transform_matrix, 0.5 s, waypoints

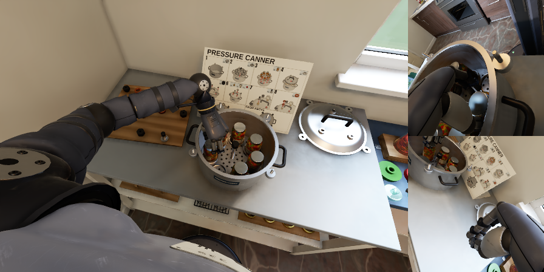R 449 -350 284, -1 1 -100, 64 76 0, 0, tips 14 42 123, 23 49 125, 6 50 125, -10 42 60, -21 40 54. L 456 163 110, 0 0 -100, 57 82 0, 47, tips 15 -14 124, 24 -75 125, 6 -76 125, -11 -43 56, -22 -42 51. Base. Head 25 57. Camera 114 30 725, 50 23 -84, 43 -91 0
right matrix: -0.764 0.645 -0.009 0.449 0.645 0.764 0.005 -0.350 0.010 -0.002 -1.000 0.284; gripper: 0.000; thumb: 0.014 0.042 0.123; index: 0.023 0.049 0.125; middle: 0.006 0.050 0.125; ring: -0.010 0.042 0.060; little: -0.021 0.040 0.054
left matrix: -0.820 0.572 0.005 0.456 0.572 0.820 0.002 0.163 -0.003 0.005 -1.000 0.110; gripper: 0.047; thumb: 0.015 -0.014 0.124; index: 0.024 -0.075 0.125; middle: 0.006 -0.076 0.125; ring: -0.011 -0.043 0.056; little: -0.022 -0.042 0.051
base: 0.000 0.000 0.000
head: 0.439 0.990

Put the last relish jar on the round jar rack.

right thumb: 0.014 0.044 0.122; index: 0.023 0.048 0.125; middle: 0.006 0.048 0.124
left matrix: -0.821 0.572 0.005 0.456 0.572 0.821 0.003 0.163 -0.002 0.005 -1.000 0.110; gripper: 0.058; thumb: 0.015 -0.010 0.124; index: 0.023 -0.083 0.125; middle: 0.006 -0.084 0.125; ring: -0.010 -0.041 0.064; little: -0.022 -0.039 0.058
